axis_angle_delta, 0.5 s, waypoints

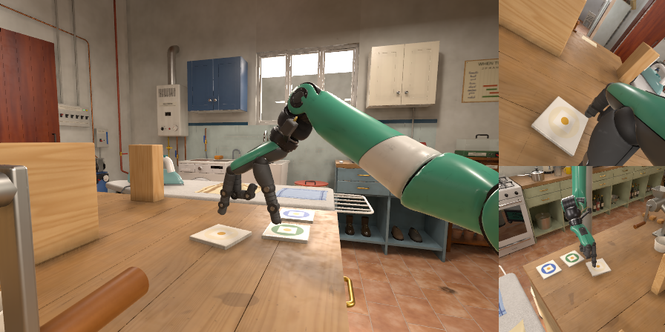R 649 129 57, 1 1 -100, 81 58 1, 79, tips 21 -9 153, 22 126 154, 9 54 92. Camera 146 391 216, 88 -46 -10, -47 -88 1

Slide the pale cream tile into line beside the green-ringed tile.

position: 1.9 5.5 -1.7; rotation: 0.03 -0.08 -1.00 5.7; gripper: 8.0; thumb: 0.0 0.0 0.0; index: -0.1 0.0 0.0; middle: 0.0 0.0 0.1
